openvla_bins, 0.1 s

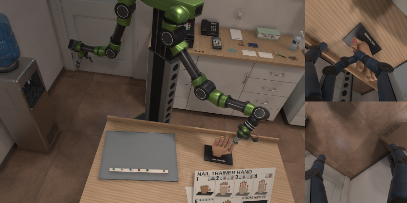R -609 -336 2135, -6 70 71, -72 46 -51, 126, tips 0 -75 146, 12 74 147, -12 74 147. L 498 238 1394, -7 66 75, -84 37 -40, 23, tips 0 6 144, 12 -66 147, -12 -3 143. Base. Camera 2182, 6 -70 -71

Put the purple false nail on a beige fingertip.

128 128 128 128 128 128 255 128 128 128 128 128 128 128 128 128 127 130 132 129 129 129 17 128 128 128 128 128 128 128 128 128 128 128 128
